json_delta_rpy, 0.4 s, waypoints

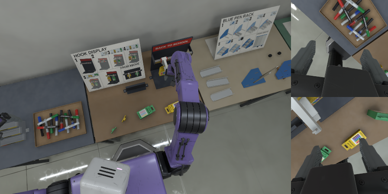R 479 -394 1063, 1 -1 -100, -40 -92 0, 78. L 402 439 1181, 0 0 -100, 57 -82 0, 94. Base. Camera 154 -134 1919, 29 -8 -95, -27 -96 0

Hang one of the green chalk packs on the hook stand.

{"right": {"position": {"x": -70.8, "y": -35.5, "z": 8.3}, "rotation": {"roll": 0.5, "pitch": 0.5, "yaw": -44.2}}, "left": {"position": {"x": 0.8, "y": 0.0, "z": -0.3}}, "base": {"forward": 0.1, "left": 0.0, "turn_left": 0.0}}
